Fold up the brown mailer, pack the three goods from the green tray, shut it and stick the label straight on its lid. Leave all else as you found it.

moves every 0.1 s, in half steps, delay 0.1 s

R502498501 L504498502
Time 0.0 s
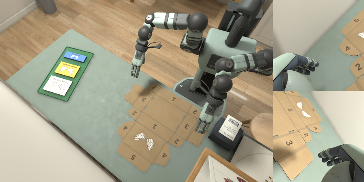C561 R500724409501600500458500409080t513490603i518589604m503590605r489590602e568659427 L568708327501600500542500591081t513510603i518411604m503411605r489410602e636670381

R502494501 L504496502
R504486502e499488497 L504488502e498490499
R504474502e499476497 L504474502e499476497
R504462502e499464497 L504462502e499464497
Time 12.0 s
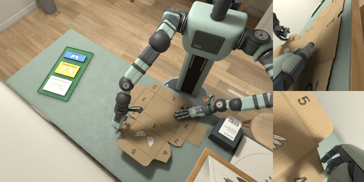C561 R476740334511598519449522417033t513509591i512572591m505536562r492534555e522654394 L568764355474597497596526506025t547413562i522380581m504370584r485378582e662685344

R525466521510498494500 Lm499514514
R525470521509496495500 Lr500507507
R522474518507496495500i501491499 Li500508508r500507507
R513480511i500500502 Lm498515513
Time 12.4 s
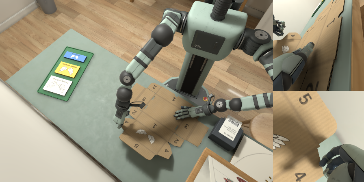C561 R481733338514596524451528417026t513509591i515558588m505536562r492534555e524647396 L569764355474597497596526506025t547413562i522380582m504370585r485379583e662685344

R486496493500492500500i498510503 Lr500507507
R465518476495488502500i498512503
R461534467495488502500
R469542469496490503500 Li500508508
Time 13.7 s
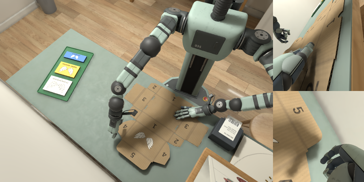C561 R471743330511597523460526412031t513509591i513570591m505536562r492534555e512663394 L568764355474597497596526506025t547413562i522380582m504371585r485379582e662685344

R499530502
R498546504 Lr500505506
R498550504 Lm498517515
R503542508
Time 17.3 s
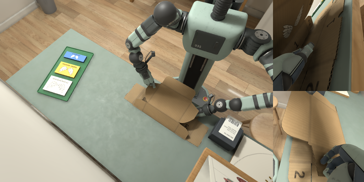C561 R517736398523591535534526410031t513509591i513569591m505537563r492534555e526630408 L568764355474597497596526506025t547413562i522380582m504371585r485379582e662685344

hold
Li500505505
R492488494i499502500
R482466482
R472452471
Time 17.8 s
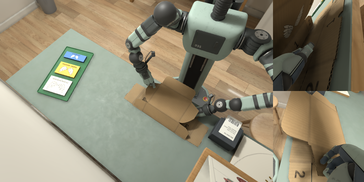C561 R516735397523591535534526410032t513509591i513569592m505537563r492534555e526630408 L568764355474597497596526506025t547413562i523380581m504371585r485379582e662685344

R467452468
R463456466 Lm498523519
R460460464e484496510
R455466464i500499500e477502506
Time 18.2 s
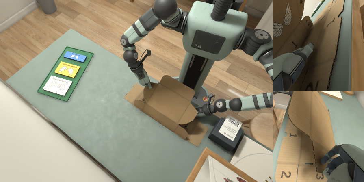C561 R510725391523591535534526410032t513509591i513571591m505537563r492534555e525626413 L569764355474597497596526506025t547413562i523380581m504370585r485378582e662685344

R451472464 Lr500503504
R449476464 L504524506
R447480467i500499500 L495512511
R444486479496500500500 L480508519i500504504m499524518e457492488
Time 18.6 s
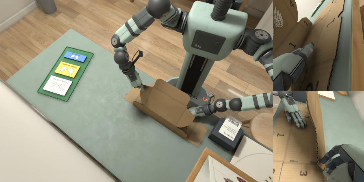C561 R499718383523591535534526410032t513509591i513570591m505537563r492534555e519627415 L568764355475597497597526506025t547413562i522380582m503371585r485378582e662684344

R440492499490504502500 L467514526i500503503m500522517r501502502e441494484
R442502540479510505500 L459518533i500501501m502521515r501500499e430496483
R452512588462518510500e492490521 L456520534i501499500m502520514r500498497e425498485
R468512591462516510500e487476545 L458520535i501499499m503519514e425500490
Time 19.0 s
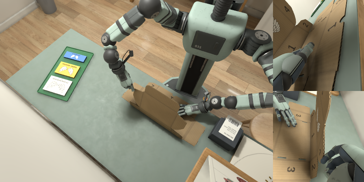C561 R487716383522594527531520407032t513509591i513570591m505537563r492534555e511628419 L562762358476597497597524507021t547413562i522383585m499375589r485381585e655684342

R487506549481510506500e485480539 L458520535i501499499m505518513r500498497e426500492
Re492492516 L456522534i500498497m507516513
L458522531m508516512r500499500
L471516523i500498498m509515512r500499500
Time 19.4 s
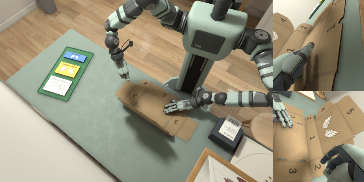C561 R484718395519598509522505403032t513509591i513569591m505537563r492534555e509625426 L553762364477597497597523508022t547413562i523382584m496375589r485379582e644685341

L489508513i500499499m509515513
L504500506m509515513r500500499
L507494504m509513511r500501500
L507486504m509513511
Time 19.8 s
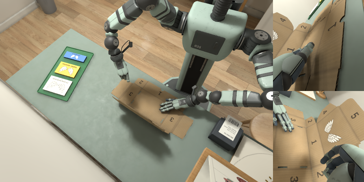C561 R484719395519598510522506403032t513509591i513569591m505537563r492534555e509625425 L549761366478598498597522508022t547413562i523380582m500375590r485378582e639684341

R502498501 L505476503m507513510r500501500
L504468504m504509507r500501500
L503464504m503504502r500497496
L502470501m497491493
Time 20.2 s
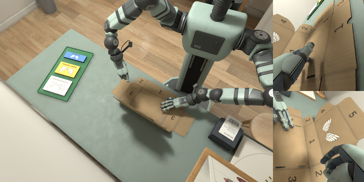C561 R483718395519598510522506403032t513509591i513569591m505537563r492534555e509625426 L550757366482598499598518506017t547413562i523380582m509387600r486382587e639679341

L502484501m494487489
Lm494488490
Lm497493493
Lm499495495
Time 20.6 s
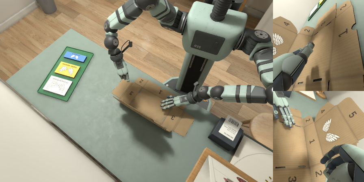C561 R483718395519598510522505403032t513509591i513569591m505537563r492534555e509625426 L550753366483598499598517506022t547413563i523380582m505376591r486381585e639675341

hold
Lr500501500
R504498504 L505498503r500498497
hold
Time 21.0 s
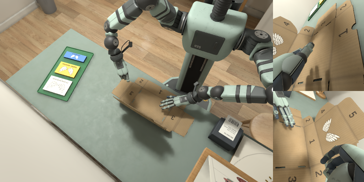C561 R483718395519598510522506403032t513509591i513569591m505537563r492534555e509625425 L550753366483598499598517506025t546413562i523380582m504371586r486381586e639675341

L504500502
hold
hold
hold
R504498496500498500500 L505498498 B499499499
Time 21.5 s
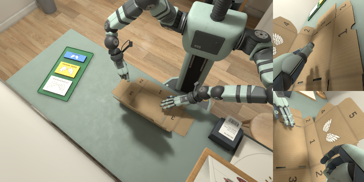C561 R484718395519598510522505403032t513509591i513569591m505537563r492534555e510625426 L550753366483598499598517506025t546413562i523380582m504371586r486381586e639675341

R509498491 L510498494500498500500 B498498497
R512500486500498500500 L512500488 B497496495
R513500478497498501500 L516500486500498500500 B495495493
R516498472497496501500 L519500480500496500500 B494494491
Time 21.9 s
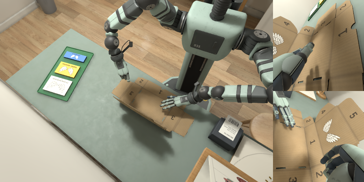C561 R484718395519598510522505403032t513509591i513569591m505537563r492534555e510625426 L550753366483598499598517506025t546413562i523380582m504371586r486381586e639675342

R520498468500496500500 L523498476500496500500e529508501 B493492489
R524498461500496500500 L528498471500494500500 B492491488
R524500456500494500500 L528500469500494500500 B491490487
R525500454500494500500 L530500466500494500500 B490490485
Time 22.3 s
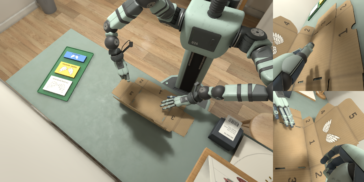C561 R484718394519598509522505403032t513509591i513569591m505537563r492534555e509625430 L550753366483598499598517507025t546413562i523380582m504371586r486381586e641675345

R527500451500494500500 L531498464500494500500 B489489484
R529500450500494500500 L534498463500494500500 B489489484
R530498448500494500500 L537500462500494500500 B489488484
R528498447500494500500 L535500461500494500500 B489488483
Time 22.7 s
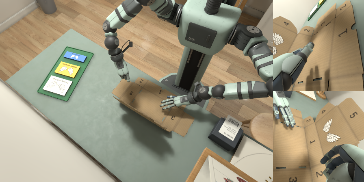C561 R484718395519598510522506403032t513509591i513569591m505537563r492534555e509627435 L550753366483598499598517506025t546413562i523380582m504371586r486381586e642675350

R528500449498494499500 L532498462500494500500 B489489484
R529500450498494499500 L532498462500494500500 B489489484
R528498453499494502500 L532500467500494500500e538508508 B490489485
R525498459499494502500 L530500470498494499500e532508507 B491490486
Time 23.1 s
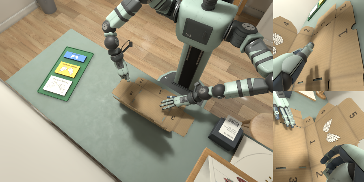C561 R484718395519598510522505403032t513509591i513569591m505537563r492534555e508629441 L550753366483598499598517506025t546413562i523380582m504371586r486381586e643674355

R522500460 L528500471498494499500 B492491487
R520500465500496500500 L522498473 B493492489
R517500470500496500500 L518498478500496500500 B494493491
R514498476 L515498483 B495495493
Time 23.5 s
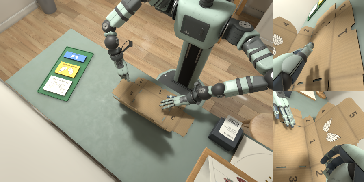C561 R483718395519598510522505403032t513509591i513569591m505537563r492534555e508631446 L549753366483599499598517506025t546413562i523380582m504371586r486381586e643675360

R510498485500498500500 L512500490500498500500 B496496494
R506498492 L510500494 B497497496
R504500497
hold
